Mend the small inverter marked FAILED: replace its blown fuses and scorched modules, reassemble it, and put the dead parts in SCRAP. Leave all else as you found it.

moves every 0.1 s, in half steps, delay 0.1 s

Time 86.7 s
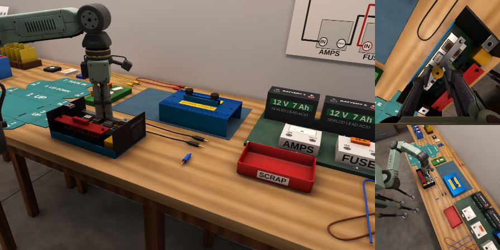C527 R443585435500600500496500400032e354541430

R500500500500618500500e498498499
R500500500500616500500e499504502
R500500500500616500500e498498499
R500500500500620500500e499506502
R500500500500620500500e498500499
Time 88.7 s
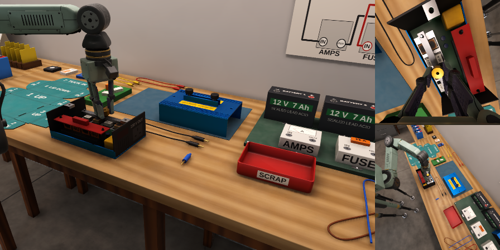C527 R443586435500600500439500421023e353530425

R500498500500380500500e501506503
R500498500500382500500e501496498
R500498500500380500500e500498500
R500498500500380500500e500498500
R500498500500382500500e498498499
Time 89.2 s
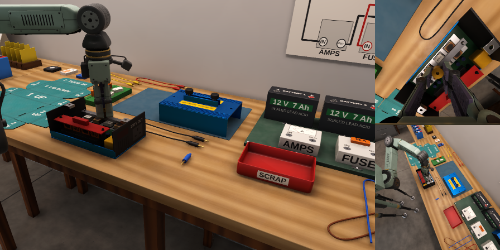C527 R443585435500600500546500411023e353531425

R500498500500382500500e499504502
R500498500500382500500e499496497
R500498500500384500500e499496497
R500498500500382500500e499504502
R500498500500380500500e499504502
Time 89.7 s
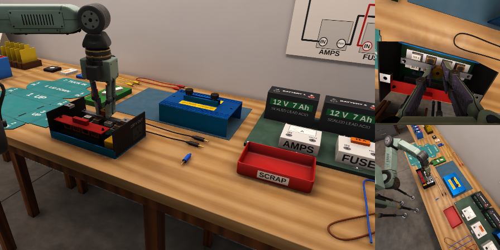C527 R443585435500600500600500502023e353531425

R500498500500380500500e500500500
R500498500500382500500e498498499
R500498500500382500500e499488494
R500498500500390500500
R500498500500430500500
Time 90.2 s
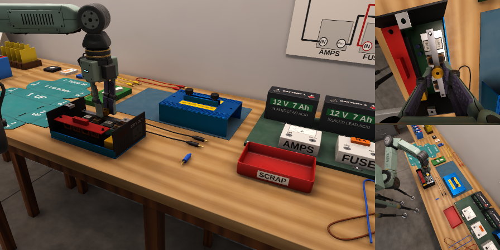C527 R443585435500600500543500590023e353527424

R500498500500478500500
R500498500500496500500
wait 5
R500496500
hold
hold
R500496500500550500510e500530516
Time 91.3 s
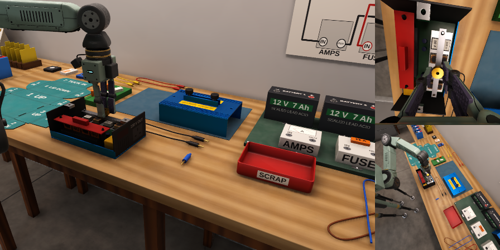C527 R443585435500600500533500594023e353525423

R500496500500600500509
R500496500500616500500
R500498500500620500500e506558529
R500502500500618500500e504546521
R500502500500618500500e503524511
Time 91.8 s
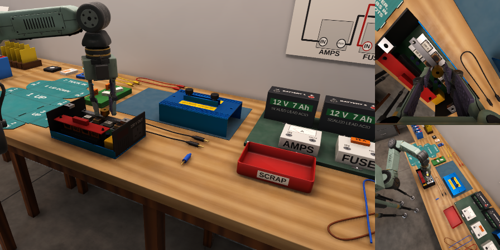C527 R443585435500600500598500519032e354540430

R501500498500618500500e500498500
R500500500500618500500e501506503
R500500500500620500500e500500500
R500500500500618500500e498492496
R500500500500618500500e498498499
